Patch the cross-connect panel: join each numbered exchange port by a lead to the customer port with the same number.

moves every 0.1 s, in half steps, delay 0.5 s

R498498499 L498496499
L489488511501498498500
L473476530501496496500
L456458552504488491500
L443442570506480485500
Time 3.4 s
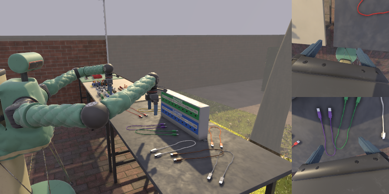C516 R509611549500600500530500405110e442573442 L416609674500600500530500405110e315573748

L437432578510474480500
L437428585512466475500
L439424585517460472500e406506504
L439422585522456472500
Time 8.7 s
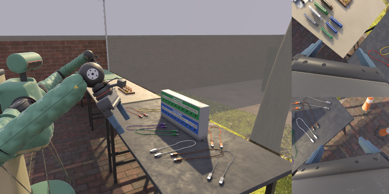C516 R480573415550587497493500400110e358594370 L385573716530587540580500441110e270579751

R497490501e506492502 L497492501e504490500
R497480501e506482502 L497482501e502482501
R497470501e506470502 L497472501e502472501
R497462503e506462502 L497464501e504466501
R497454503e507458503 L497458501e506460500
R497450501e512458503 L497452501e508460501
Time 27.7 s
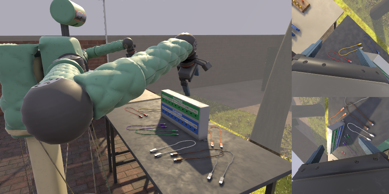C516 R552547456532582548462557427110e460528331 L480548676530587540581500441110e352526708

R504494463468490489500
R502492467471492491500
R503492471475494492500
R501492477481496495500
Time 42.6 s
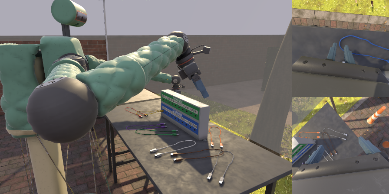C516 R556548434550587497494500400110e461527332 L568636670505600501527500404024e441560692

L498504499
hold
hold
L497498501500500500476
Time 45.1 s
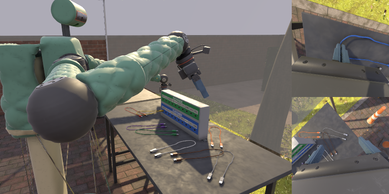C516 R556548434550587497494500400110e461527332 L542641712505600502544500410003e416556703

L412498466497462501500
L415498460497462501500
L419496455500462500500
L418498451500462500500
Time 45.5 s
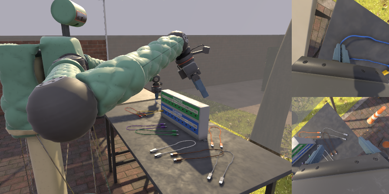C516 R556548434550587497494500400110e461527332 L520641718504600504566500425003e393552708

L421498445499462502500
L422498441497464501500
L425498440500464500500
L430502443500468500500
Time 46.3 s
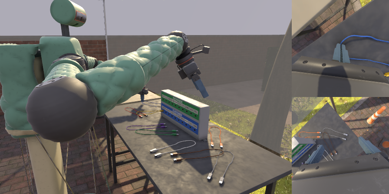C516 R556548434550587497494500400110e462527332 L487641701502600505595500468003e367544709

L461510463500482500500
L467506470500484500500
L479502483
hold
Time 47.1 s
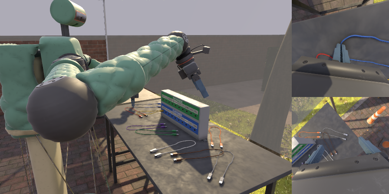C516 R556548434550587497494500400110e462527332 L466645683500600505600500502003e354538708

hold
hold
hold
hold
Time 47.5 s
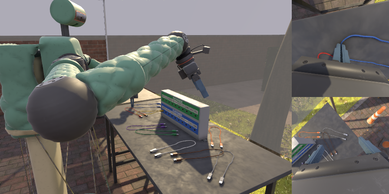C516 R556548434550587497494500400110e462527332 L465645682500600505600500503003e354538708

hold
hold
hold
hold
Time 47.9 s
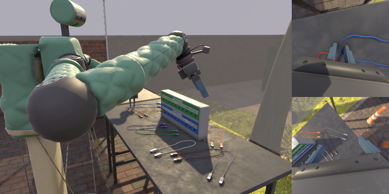C516 R556548434550587497494500400110e462527332 L465645682500600505600500503024e354538708

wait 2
L505470487
L514444469500502500500
L532440435503504499500
L548454405503508499500e567524509
L561464389504512500500
L564468387506518500500
L564474381508528501500
L561476389512534498500
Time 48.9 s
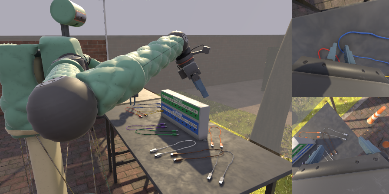C516 R556548434550587497494500400110e462527332 L467640679500600505600500502024e354538708

L562478387514542497500
L564480387515550495500e634542482
L566480386516556491500e637534474
L567480384517560489500
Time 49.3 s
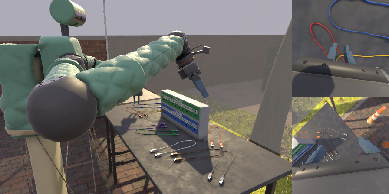C516 R556548434550587497494500400110e462527332 L481631654501600509600500491024e376547709

L566482386515560489500
L565482388514560486500
L566482386513560484500
L568482383511560483500
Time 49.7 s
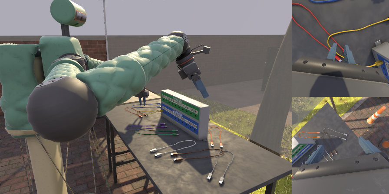C516 R556548434550587497494500400110e462527332 L493628633507598517593500464024e396554707

L568486383509560482500e604508448
L564494386507558481500
L552520405505548483500
L535552432501534487500
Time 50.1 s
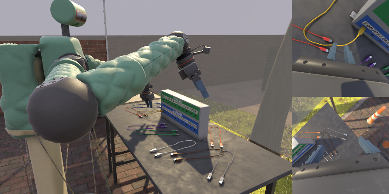C516 R556549434550587497494500400110e462527332 L508624609524595522568500427024e423561700

L518566466498520493500
L503558493
L497536503
hold
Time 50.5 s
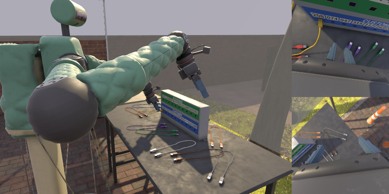C516 R556548434550587497494500400110e462527332 L523621583544589515530501405024e445563689

hold
hold
hold
hold
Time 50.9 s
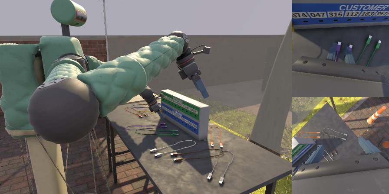C516 R556548434550587497494500400110e462527332 L528633573551586507514500401024e450570684

L496500505
hold
L499498504
hold
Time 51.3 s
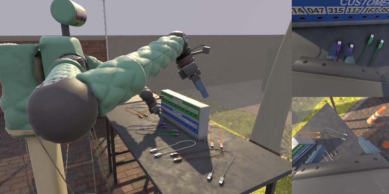C516 R556548434550587497494500400110e462527332 L528635573551586507514500401024e449571684

hold
hold
L496518500
L493538502
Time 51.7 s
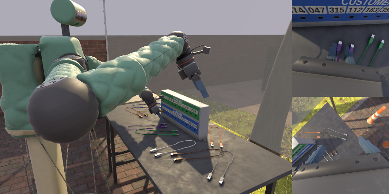C516 R556548434550587497494500400110e462527332 L528635574551586507514500401024e449571684

L493544502
L496536500
L498520499
hold
hold
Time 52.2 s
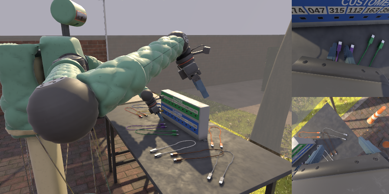C516 R556548434550587497494500400110e462527332 L528637574551586507514500401024e449571684

hold
L497498501
L497498501500500500476
hold
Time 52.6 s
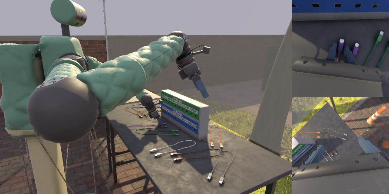C516 R556548434550587497494500400110e462527332 L527645574551586507514500401024e448575683

hold
hold
hold
hold
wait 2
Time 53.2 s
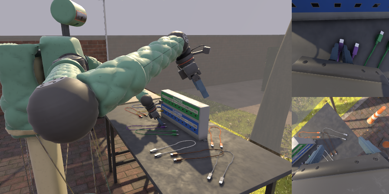C516 R556548434550587497494500400110e462527332 L527645574551586507514500401013e448575683

hold
L498496499
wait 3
L497478512500498500500
L496456526500492500500
L494446554500482500500
L492450581500472500500
L495458595500468500500
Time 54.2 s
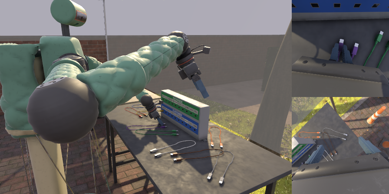C516 R556548434550587497494500400110e462527332 L527644574551586507514500401013e448575683

L499468590501470498500
L510486568503480499500
L517500545502488501500
L514506520
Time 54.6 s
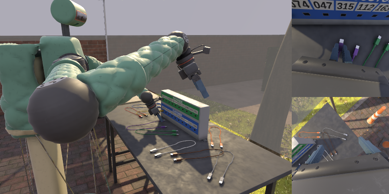C516 R556548434550587497494500400110e462527332 L527638579550586510521500402013e445572686

hold
L497498501
hold
hold
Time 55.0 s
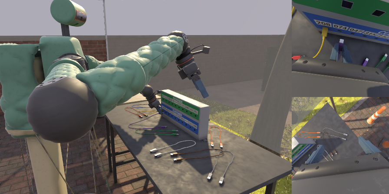C516 R556548434550587497494500400110e462527332 L528631597547586521540500408013e436567693

hold
L507498505497500501500
L513498510497498503500
L517496511
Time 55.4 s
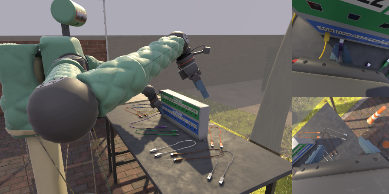C516 R556549434550587497494500400110e462527332 L530632600546586522542501409013e436566693

L516496508
L514498508
L517498511
L519498512
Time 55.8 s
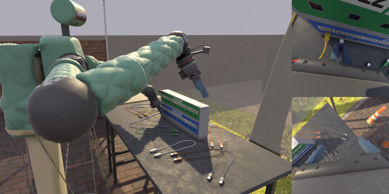C516 R556548434550587497494500400110e462527332 L530632600546586521542500409013e436566693

L521498512
L521498512
hold
hold
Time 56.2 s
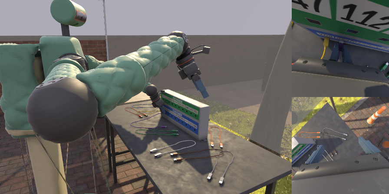C516 R556548434550587497494500400110e462527332 L533632602545587521542500409013e437566693

hold
L510498508
L504498506
L501498503
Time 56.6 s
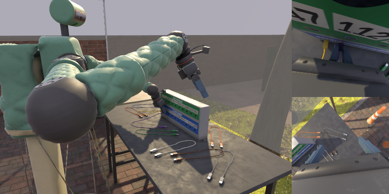C516 R556548434550587497494500400110e462527332 L535632602544588520542500409013e437565692

L497498501
L496498500
hold
hold
L496498500500500500511
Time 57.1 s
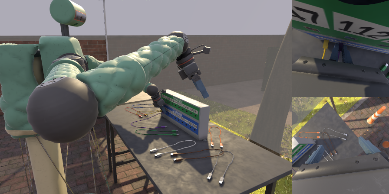C516 R556549434550587497494500400110e462527332 L535632602544587521542500409013e437566692

hold
hold
hold
hold
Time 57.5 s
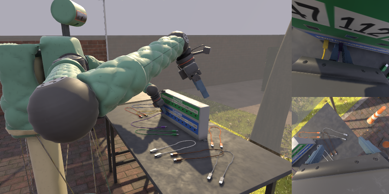C516 R556548434550587497494500400110e462527332 L535632602545587521542500409013e437566693

hold
L489468496500502500500
L480436492e503470510
L478404491500504500500e504454512
L483386493500506500500e504448512
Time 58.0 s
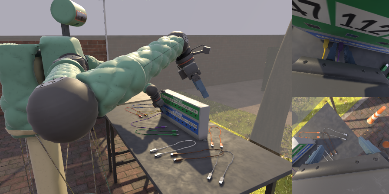C516 R556548434550587497494500400110e462527332 L534632602545587521542500409024e437566693

L493372497500510500500e505442510
L497368503500512500500e499438513
L498372523500512500500
L497384546500514500500
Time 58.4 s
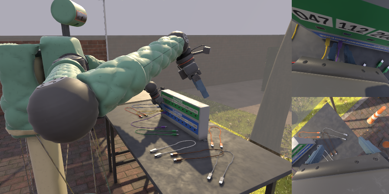C516 R556548434550587497494500400110e462527332 L532624601545587520541500409024e437563694

L496418582500516500500
L494452614499516497500
L493488628499514497500
L493510633500512500500
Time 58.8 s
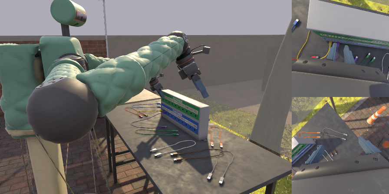C516 R556548434550587497494500400110e462527332 L531597601547587517534500406024e436550697

L495528627500512500500
L495536627501510498500e411496514
L495544623501510498500e423494511
L494550618501512498500
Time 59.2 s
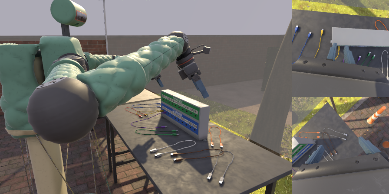C516 R556548434550587497494500400110e462527332 L530582620549586512523500403024e420540704

L492564613501512498500
L494578598500512500500
L496600571500512500500
L497614542501512498500
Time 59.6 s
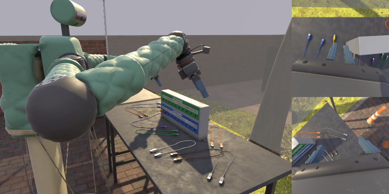C516 R556548434550587497494500400110e461527332 L529589647550586508515500401024e396539709

L498618516501510498500
L497608503501508498500e523526496
L497586497
L497562497500502500500
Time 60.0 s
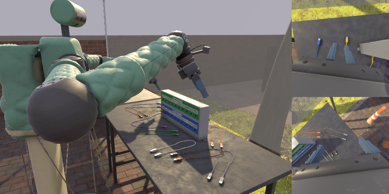C516 R556548434550587497494500400110e462528332 L528604669551586503506500400024e383539710

L498532499
hold
hold
hold
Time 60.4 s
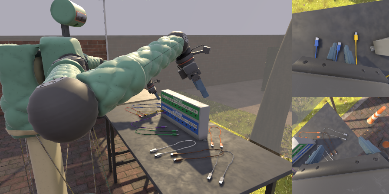C516 R556548434550587497494500400110e462527332 L528631673552586499499500400024e384546710

hold
hold
L499498497
hold
L499496497
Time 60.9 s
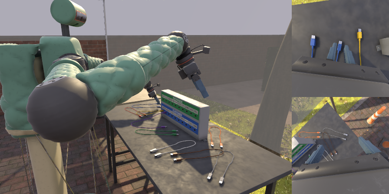C516 R556548434550587497494500400110e462527332 L528635673552586499498500400024e385547709

hold
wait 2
L497518501
L497538503
L497546503
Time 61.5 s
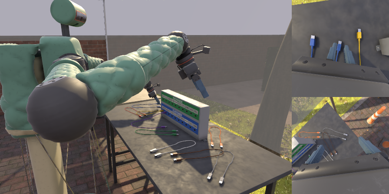C516 R556548434550587497494500400110e462527332 L528635673551586499498500400024e385548709

L497538501
L498520499
L496504499502500501500
L496498499
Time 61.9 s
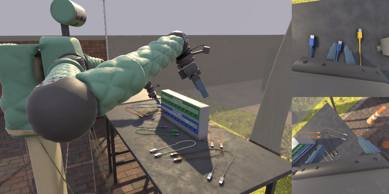C516 R556548434550587497494500400110e462527332 L528639673552586499498500400024e386549709

hold
L498498499500500500476
hold
hold
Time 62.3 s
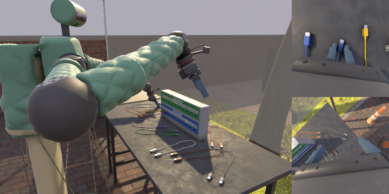C516 R556548434550587497494500400110e462527332 L528645673551586499498500400024e387551709

hold
hold
hold
L495470490500498500500
